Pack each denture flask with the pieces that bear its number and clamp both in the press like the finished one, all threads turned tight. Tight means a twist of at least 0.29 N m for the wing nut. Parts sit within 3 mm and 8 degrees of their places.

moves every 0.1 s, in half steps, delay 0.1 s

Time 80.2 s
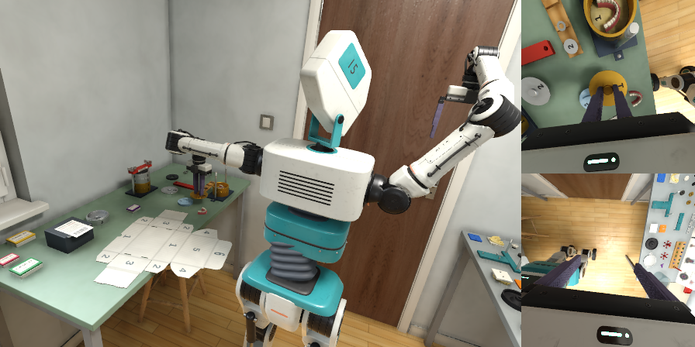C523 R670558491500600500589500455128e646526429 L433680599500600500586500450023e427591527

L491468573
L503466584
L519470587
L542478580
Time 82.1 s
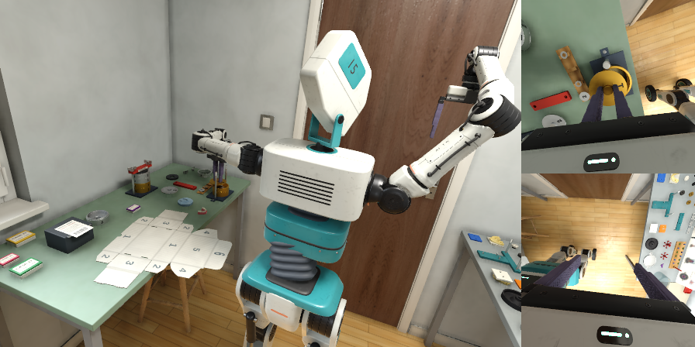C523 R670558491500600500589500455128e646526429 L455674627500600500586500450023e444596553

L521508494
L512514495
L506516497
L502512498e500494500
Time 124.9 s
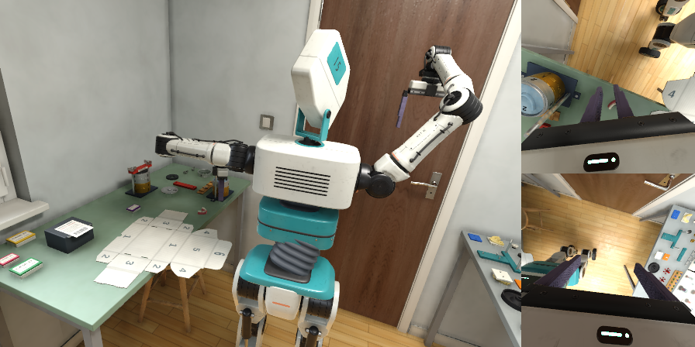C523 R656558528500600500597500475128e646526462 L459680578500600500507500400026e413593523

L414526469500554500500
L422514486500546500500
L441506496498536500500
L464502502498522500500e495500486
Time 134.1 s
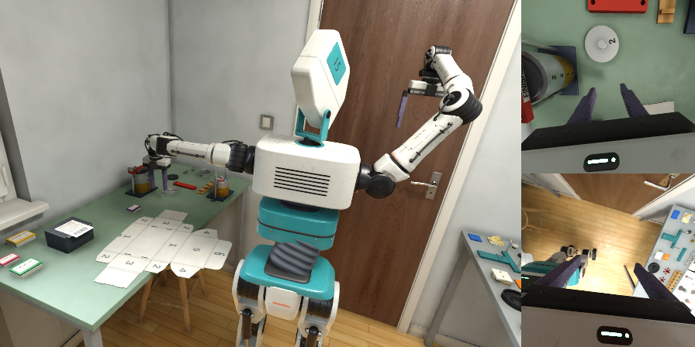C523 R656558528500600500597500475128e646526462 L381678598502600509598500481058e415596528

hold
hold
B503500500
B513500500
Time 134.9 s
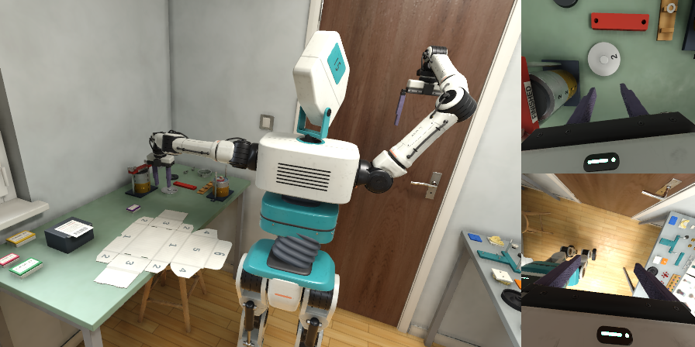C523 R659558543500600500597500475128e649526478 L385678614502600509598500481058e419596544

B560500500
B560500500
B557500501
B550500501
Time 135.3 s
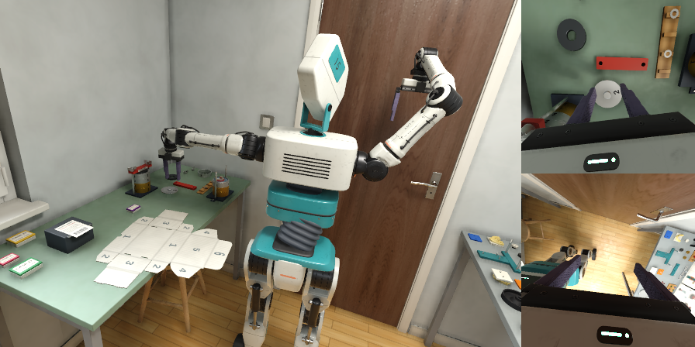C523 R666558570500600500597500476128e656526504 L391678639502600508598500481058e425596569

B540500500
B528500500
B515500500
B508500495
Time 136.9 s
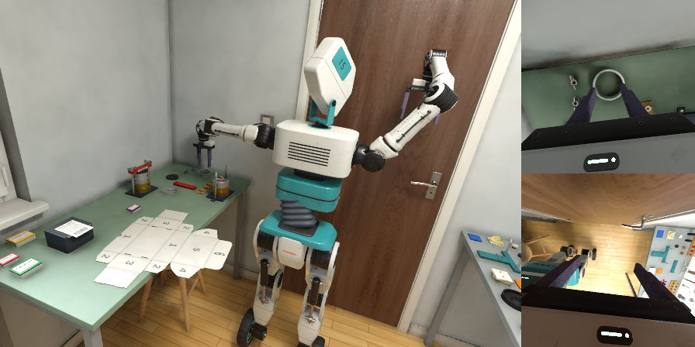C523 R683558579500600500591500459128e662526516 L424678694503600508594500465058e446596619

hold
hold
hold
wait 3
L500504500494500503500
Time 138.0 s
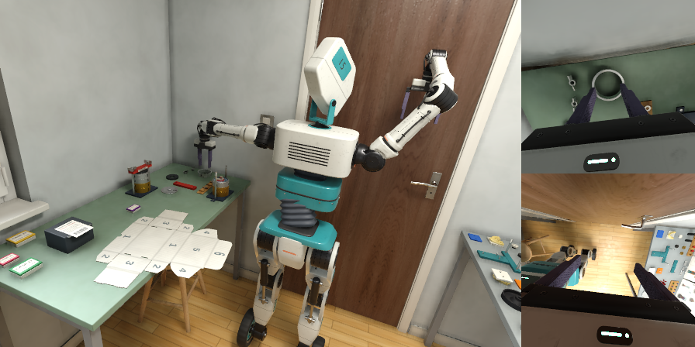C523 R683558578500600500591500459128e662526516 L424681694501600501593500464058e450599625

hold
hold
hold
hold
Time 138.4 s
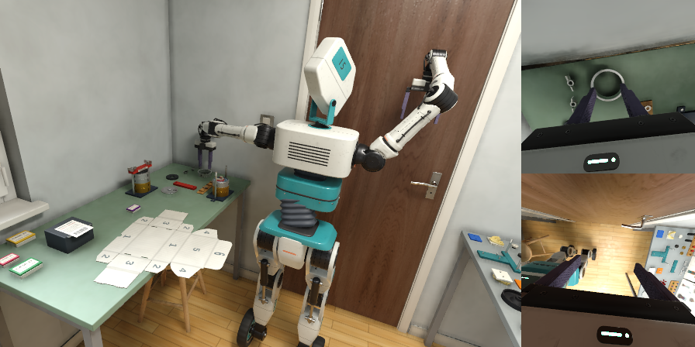C523 R683558578500600500591500459128e662526516 L424682694500600500593500464058e450599625

L498506500500500500540
L498512500500500500540
L498516500500500500540
L498516500500500500533
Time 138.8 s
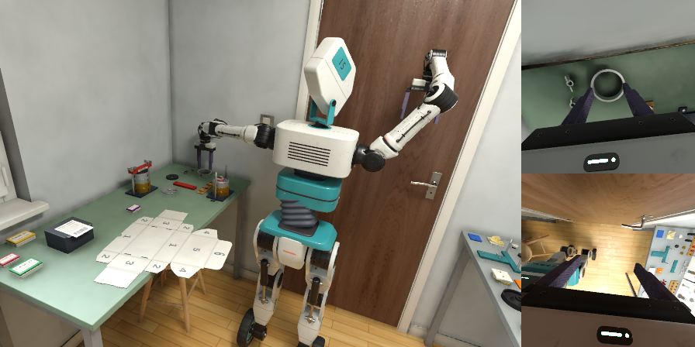C523 R683558578500600500591500459128e662526516 L424684694500600500593500464098e451600626

L500518500
L500518500
L500520500
L500520500
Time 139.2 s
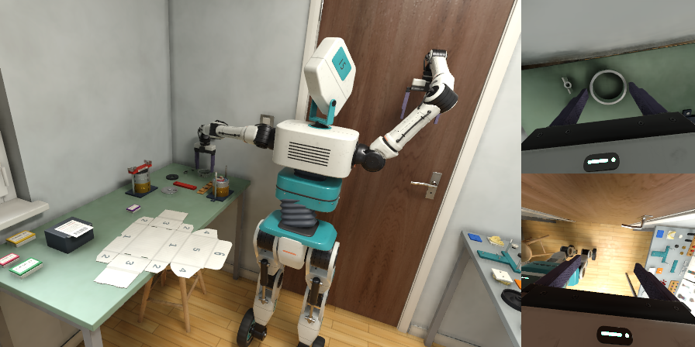C523 R683558578500600500591500459128e662526516 L424688694500600500593500464099e452602627

L500522500
L500522500
L500516500
hold
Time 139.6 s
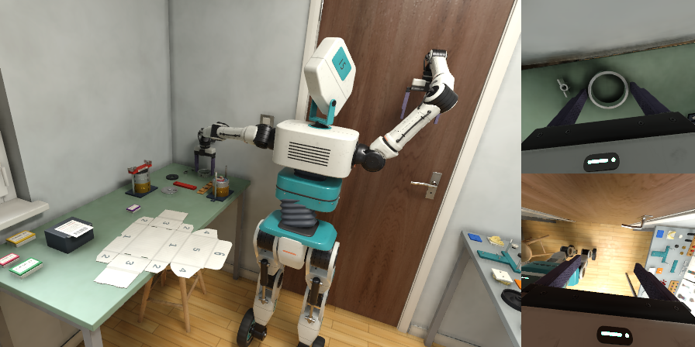C523 R683558579500600500591500459128e662526516 L424692694500600500593500464103e453604628

hold
hold
L500500500500500500484
hold
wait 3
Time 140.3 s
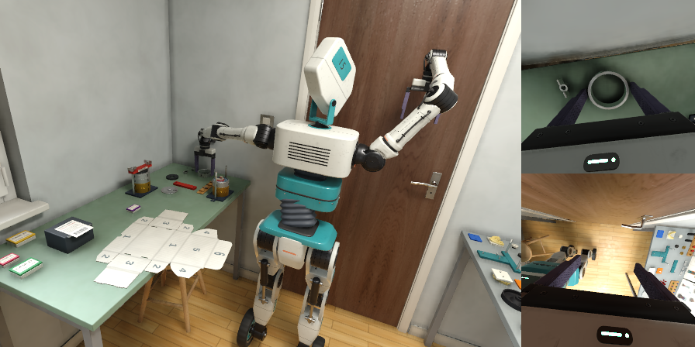C523 R683558578500600500591500459128e662526516 L424692694500600500593500464091e453604628

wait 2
L500500500500500500494
L500490500
L500474500
L500462500
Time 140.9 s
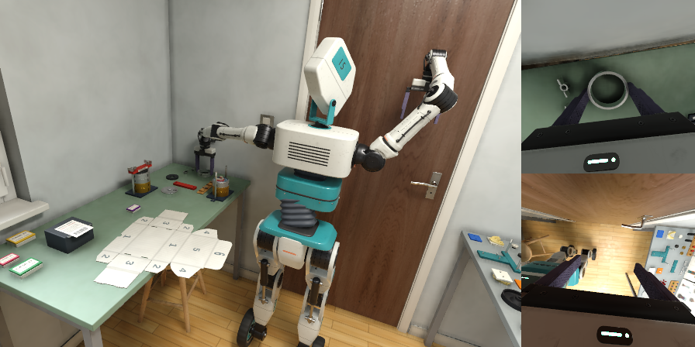C523 R683558579500600500591500459128e662526516 L424690694500600500593500464091e452603627

L500458500
L500468500
hold
L500498500
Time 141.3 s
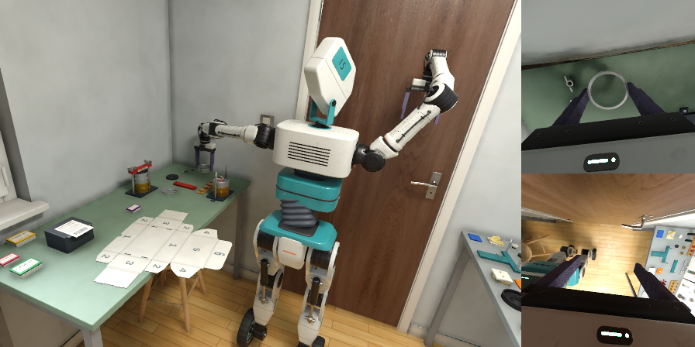C523 R683558578500600500591500459128e662526516 L424684694500600500593500464091e450600626

hold
hold
B496500502
B485500507
B471500513
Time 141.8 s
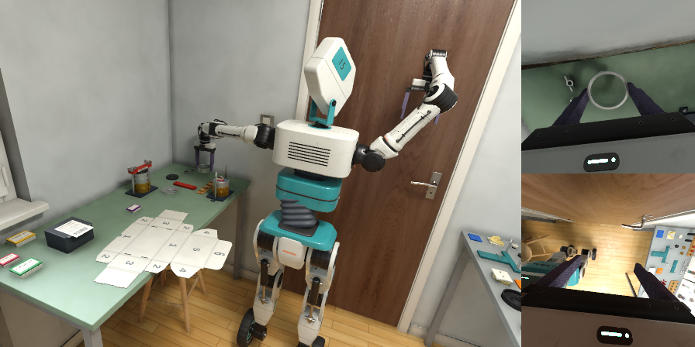C523 R682559578500600500592500460128e661526514 L422684691500600500594500465091e449600622

B457499519
B447499524
L498498496 B443499526
R500500500 B444499525
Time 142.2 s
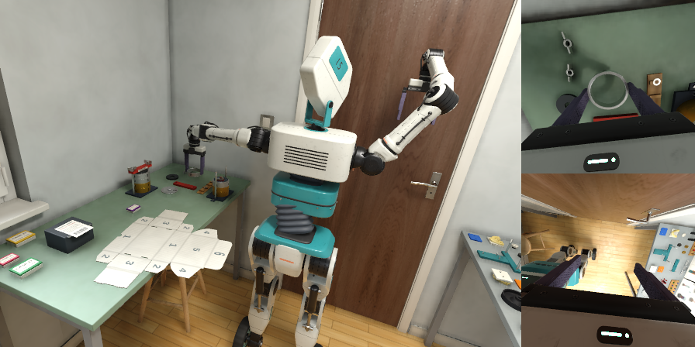C523 R672558567500600500594500465128e654526501 L406684665500600500596500470091e435600594

B450499523
B459499519
R502502502 L502500504 B472499513
B488499506
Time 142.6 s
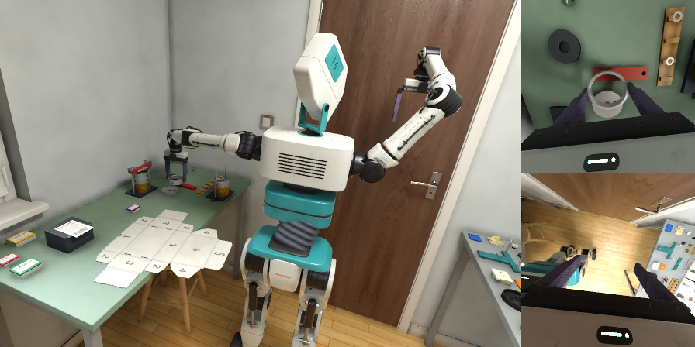C523 R662558554500600500596500472128e650526489 L389683633500600501597500477091e425600569

hold
hold
hold
hold
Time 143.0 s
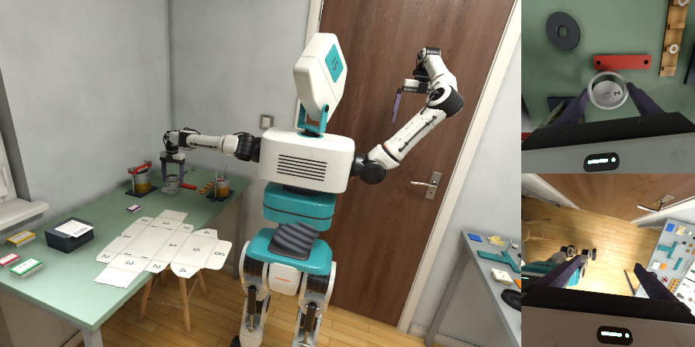C523 R662559555500600500596500472128e650526489 L390684634500600500597500477091e426600570

L500498498
hold
hold
hold
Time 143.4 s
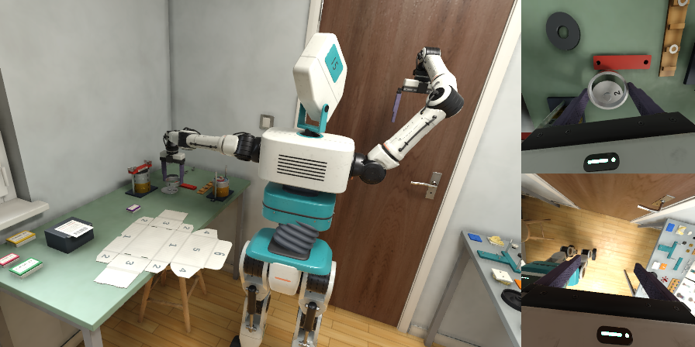C523 R662558554500600500596500472128e650526489 L390684633500600500597500477091e426600569

hold
hold
hold
L518492498500502500500
L540484496500504500500
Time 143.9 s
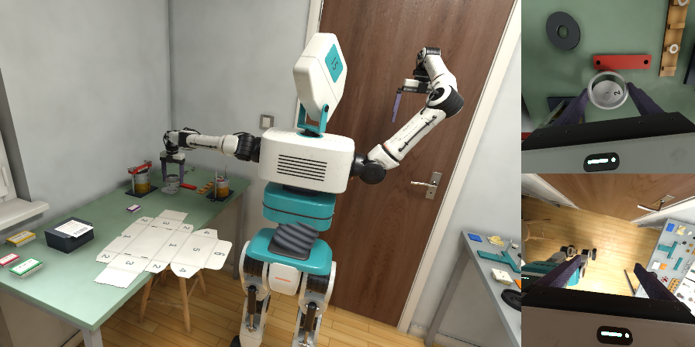C523 R662558554500600500596500472128e650526489 L390684633500600500597500477091e425599568

L559472492500506500500
L575464490500506498500
L586456491500506498500
L592452495500508498500
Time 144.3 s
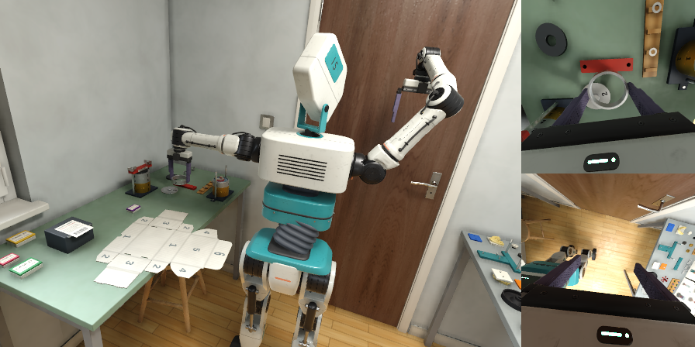C523 R662558554500600500596500472128e650526489 L404677632500600500596500473091e420594559

L592452495498508498500
L592452497498508498500
L592456497500508498500
L594460496500508498500
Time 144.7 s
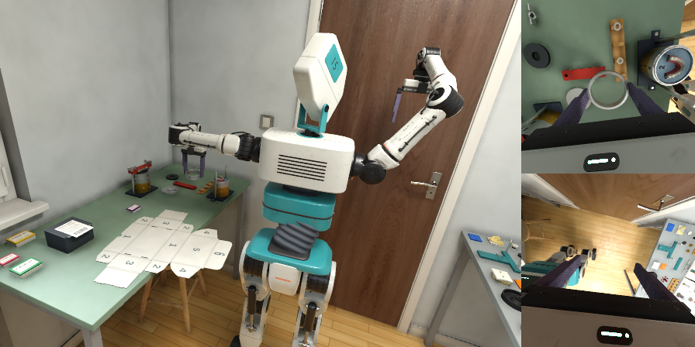C523 R662558554500600500596500472128e650526489 L424666631500600500595500467091e419591556

L598470494500508498500
L599480490500508498500
L593494486
L581506484
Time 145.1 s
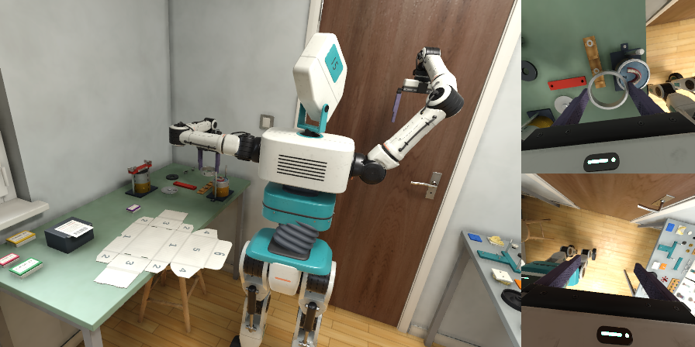C523 R662558554500600500596500472128e650526489 L446661629500600501593500462091e420592558

L563512483
L543510488
L521506492
hold
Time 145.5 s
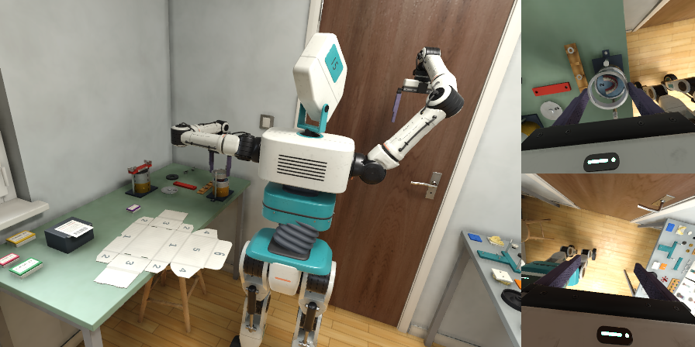C523 R662558554500600500596500472128e650526489 L458663626500600501593500462091e420593560

L500500500
hold
hold
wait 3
L502514502
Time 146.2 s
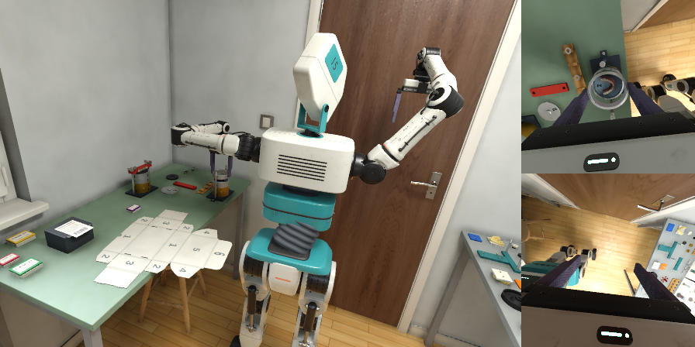C523 R662558554500600500596500472128e650526489 L458663626501600501593500462091e420593560

L502528504498500502500
L500528502
L500520502
L500512500
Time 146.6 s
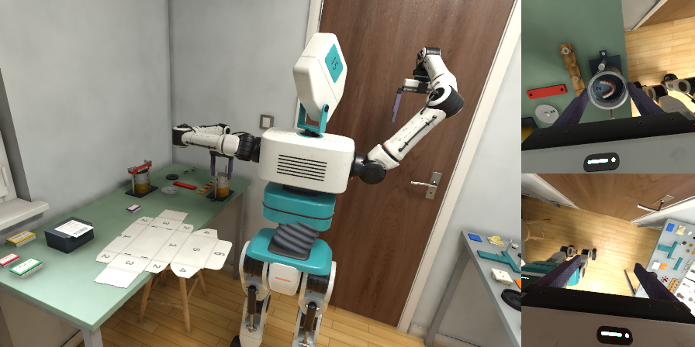C523 R662558554500600500596500472128e650526489 L458669626500600500593500462091e421595562

hold
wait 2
L500500500500500500512
hold
hold
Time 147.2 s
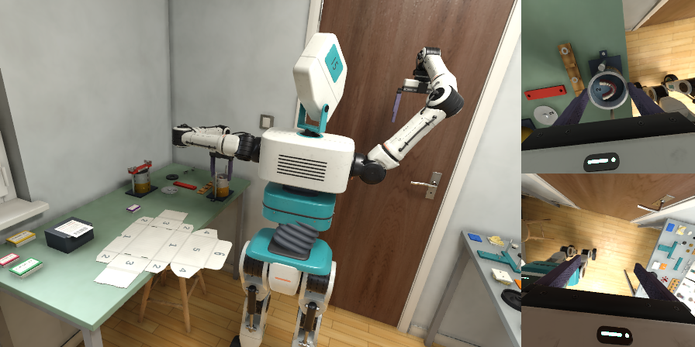C523 R662558554500600500596500472128e650526489 L458669626500600500593500462091e421595561

hold
hold
hold
L500488500
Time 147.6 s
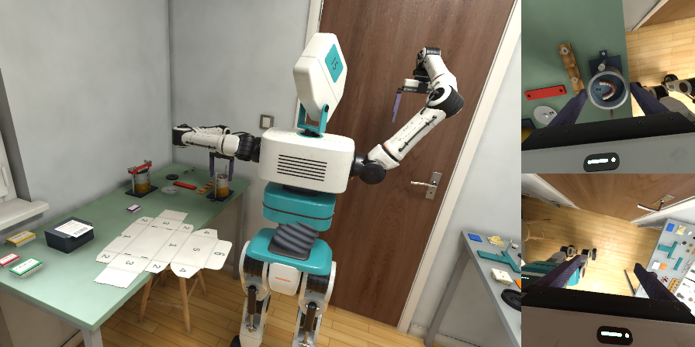C523 R662558554500600500596500472128e650526489 L458669626500600500593500462103e421595561

L500464500
L480450500
L448450499500498500500
L419464498
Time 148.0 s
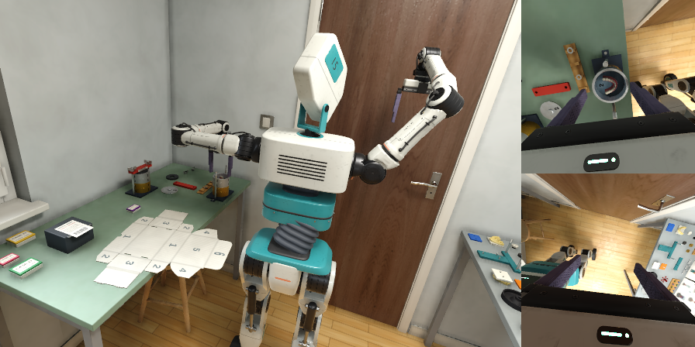C523 R662558554500600500596500472128e650526489 L453660626500600500593500463103e420592559

L405484500
L401502500
L400512500
L399520498
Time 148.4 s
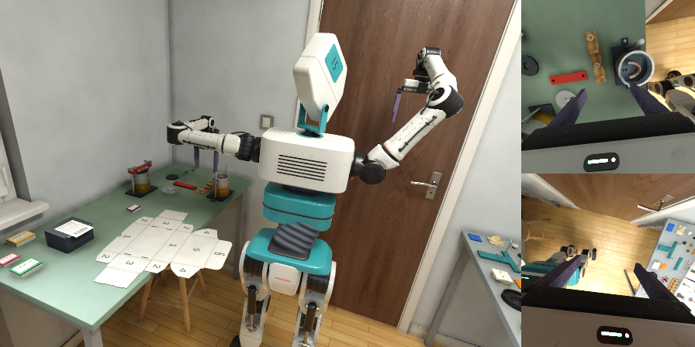C523 R662558554500600500596500472128e650526489 L432659626501600500593499463103e418589552

L401524498
L403528500500498502500
L405532500
L407538500
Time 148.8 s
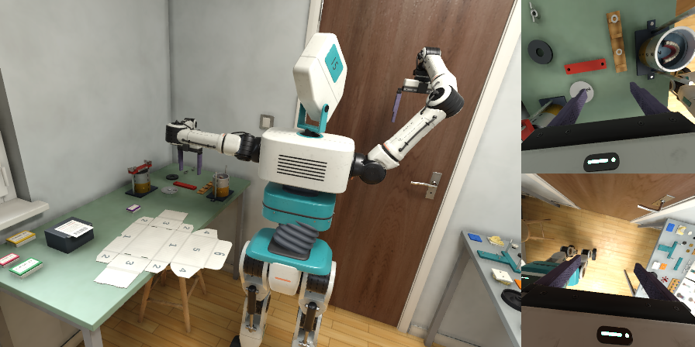C523 R662558554500600500596500472128e650526489 L410665626500600499593499464103e418589552

L409544499
L418550500
L428552501
L444546500
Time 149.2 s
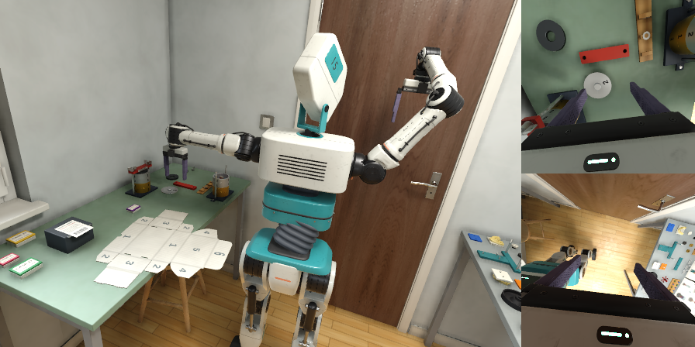C523 R662558554500600500596500472128e650526489 L390677625501600499593499464103e420594558

L462538500502498502500
L478526500
L492510503500500502500
L498502500
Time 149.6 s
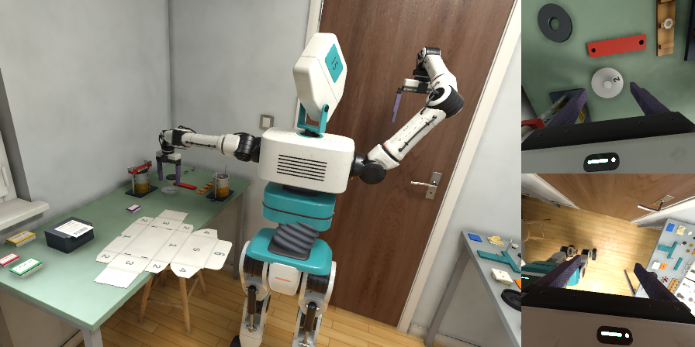C523 R662558554500600500596500472128e650526489 L386681625500600500593500464103e421597561

hold
L500500500
hold
hold
L500506502500500500460
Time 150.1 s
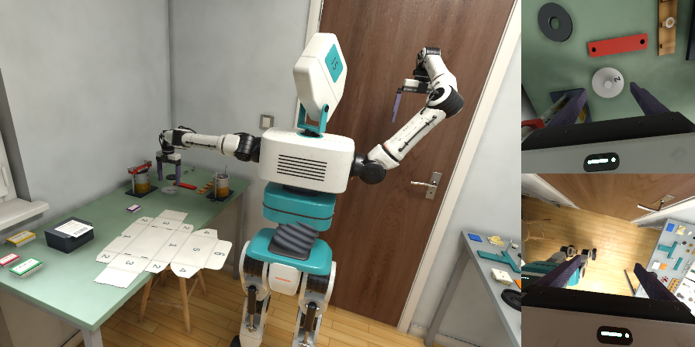C523 R662558554500600500596500472128e650526489 L386681625500600500593500464103e421597561

L500512502500500500460
L500516502500500500460
L500518500500500500460
L500520500500500500466
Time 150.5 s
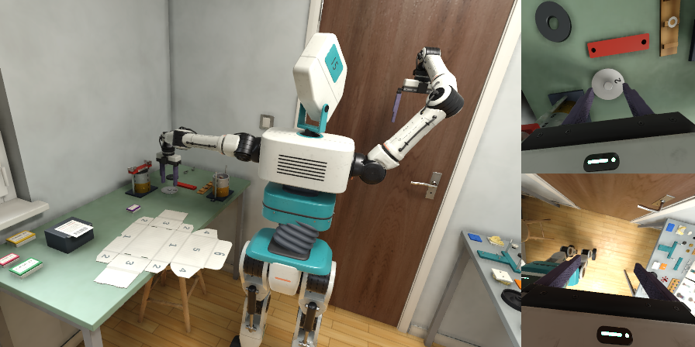C523 R662558554500600500596500472128e650526489 L386685626500600500593500464063e422598562

L500522500
L500522500
L500520500
L498520500
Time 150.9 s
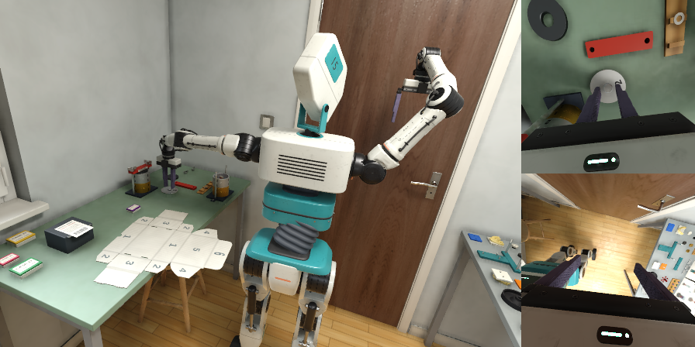C523 R662558554500600500596500472128e650526489 L386689626500600500593500464035e423600564

L500520500
L500514500
hold
L500500500
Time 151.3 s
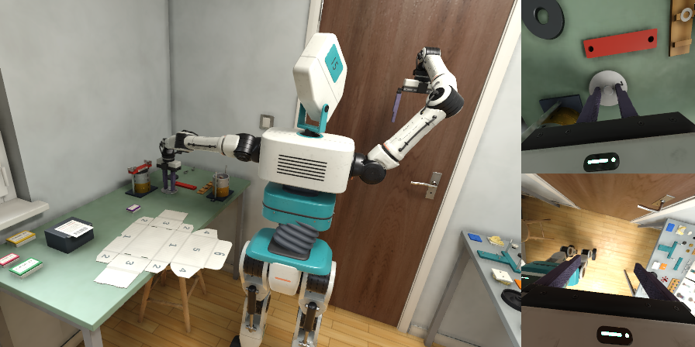C523 R662558554500600500596500472128e650526489 L386692626500600500593500464035e423601565

hold
L500500500500500500484
hold
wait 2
L500496500500500500494
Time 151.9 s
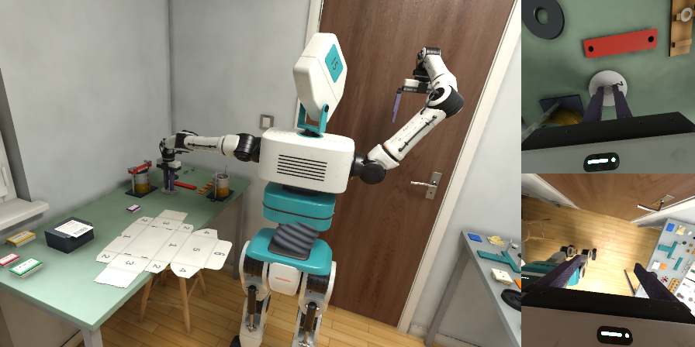C523 R662558554500600500596500472128e650526489 L386692626500600500593500464023e423601565

L500478500
L502456502
L517436506500504500500
L535424508500508500500
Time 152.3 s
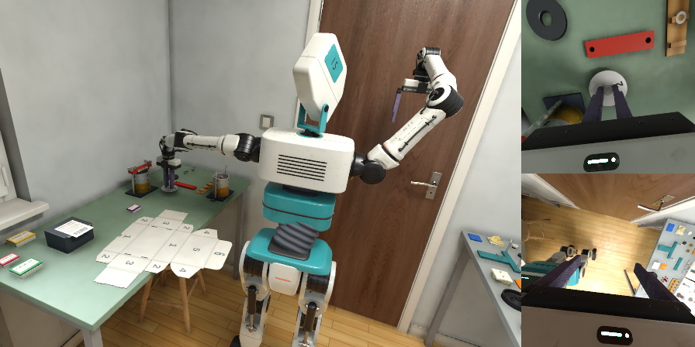C523 R662558554500600500596500472128e650526489 L388684626500600500593500463023e422598562

L555422510500510500500
L569426511500510498500
L577434510500510498500
L581440508500510498500
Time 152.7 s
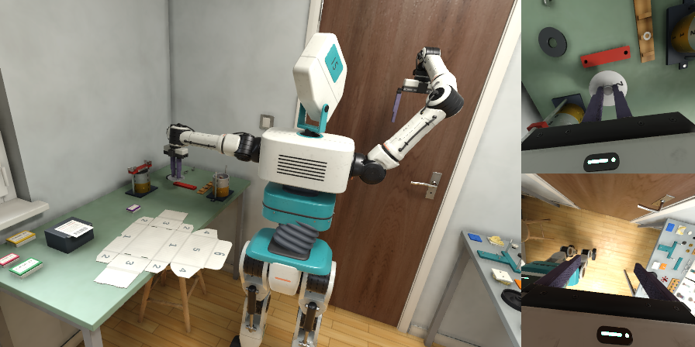C523 R662558554500600500596500472128e650526489 L400669629499600500590501457023e419592556

L585444505500510498500
L589446503500510498500
L590450499498510498500
L592452497498510500500
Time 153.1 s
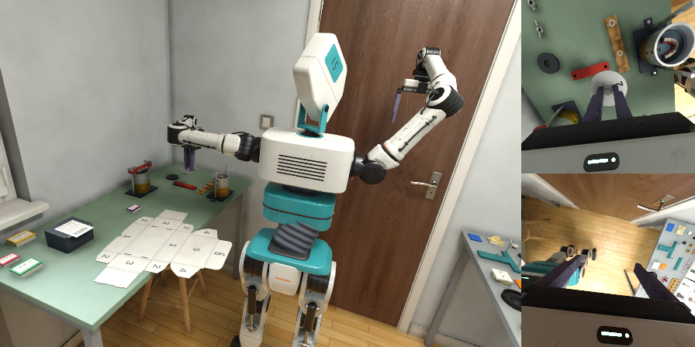C523 R662558554500600500596500472128e650526489 L421656629499600500586501449023e418590554

L594456494500512498500
L596460492500510498500
L595464490500510498500
L597468486498510498500
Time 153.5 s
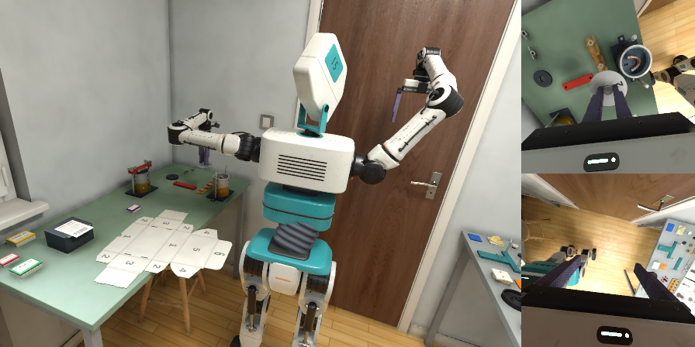C523 R662558554500600500596500472128e650526489 L439648628499600500583501444023e419591557

L599474484498510498500
L597484482500510500500
L588510481500510500500
L573536484500508498500
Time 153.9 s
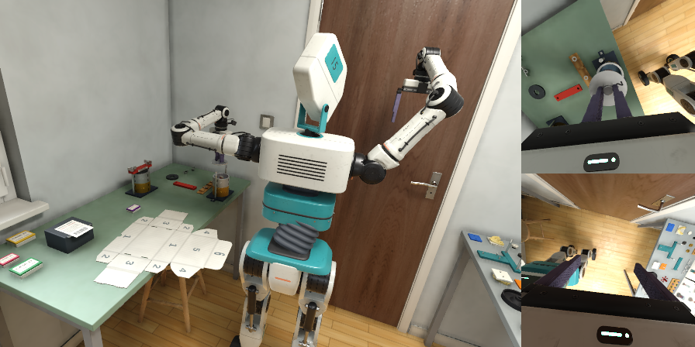C523 R662558554500600500596500472128e650526489 L460643625499600501578501437023e422594563

L530558495
L489568507
L471556511
L475536511500500500500
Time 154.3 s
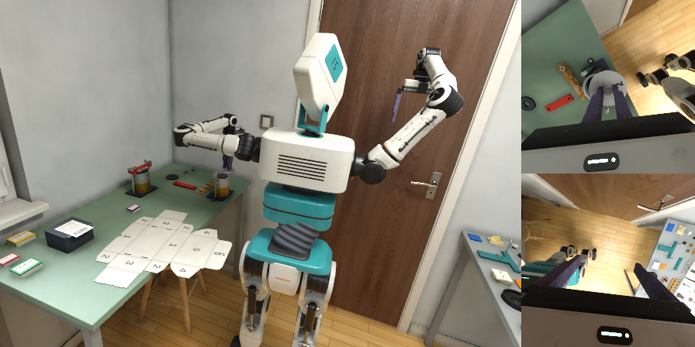C523 R662558554500600500596500472128e650526489 L465656624500600500576500435023e422595563

L484516506
hold
hold
hold
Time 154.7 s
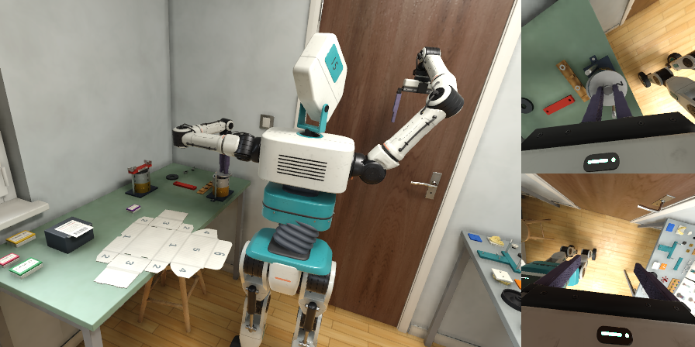C523 R662558554500600500596500472128e650526489 L462659625500600500576500435023e421595562

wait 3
L488502503
L479508506
L481512506
L490516503
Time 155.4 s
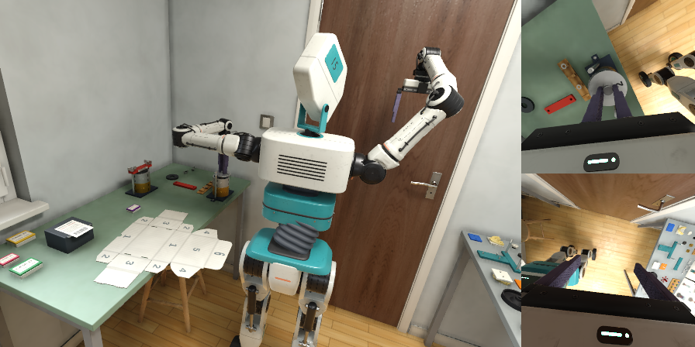C523 R662558554500600500596500472128e650526489 L459661626500600500576500435023e421595561

L496516502
L498514500
hold
hold
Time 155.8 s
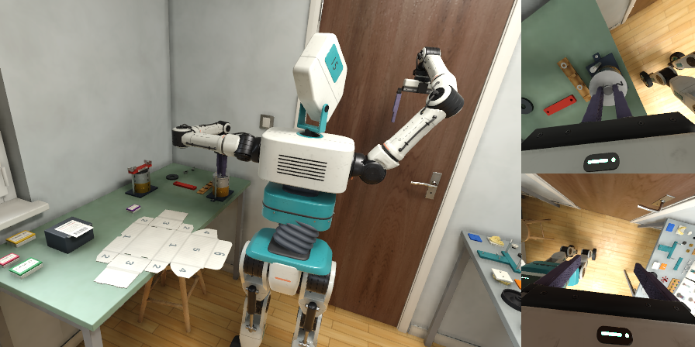C523 R662558554500600500596500472128e650526489 L458664626500600500576500435023e421595561

hold
L500500500500500500512
hold
hold
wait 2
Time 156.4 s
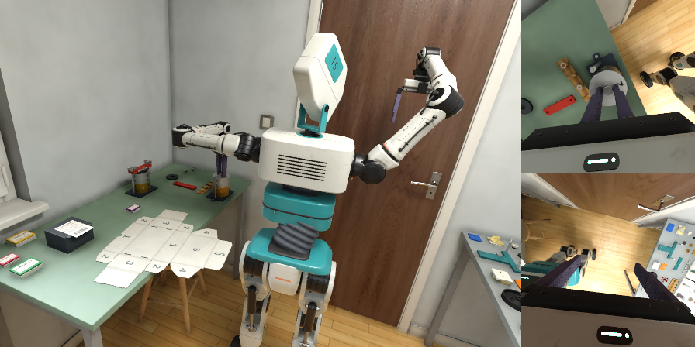C523 R662558554500600500596500472128e650526489 L458664626500600500576500435035e421595561

hold
L498488498500506500500
L492464497498512500500
L469458493498524500500
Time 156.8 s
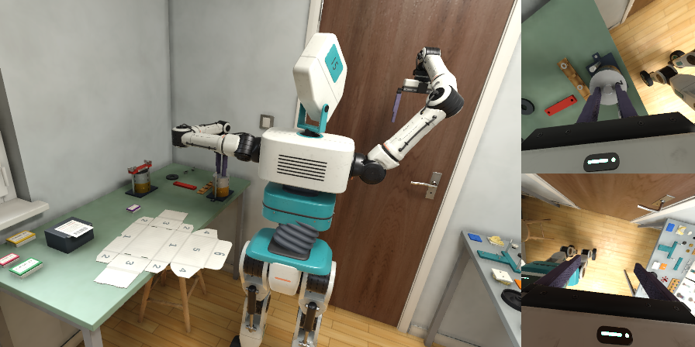C523 R662558554500600500596500472128e650526489 L457660626500600499573500432035e421594561

L434476485498540502500
L409504477498552502500
L401526474498556502500
L403540476498556504500e487478455
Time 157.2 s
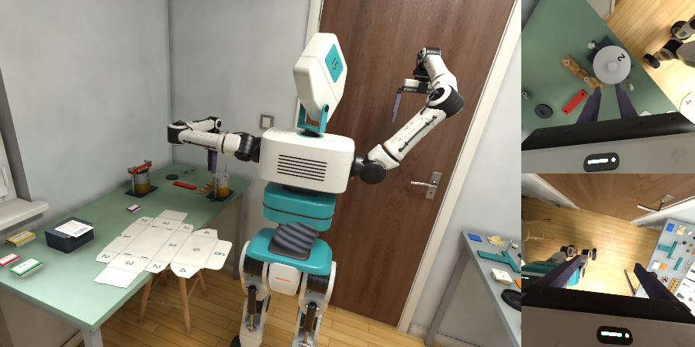C523 R662558554500600500596500472128e650526489 L440660622498600499545500411035e418588551

L405546478498556504500e490486463
L405548478500556504500
L405548480501556506500
L409548477501554506500
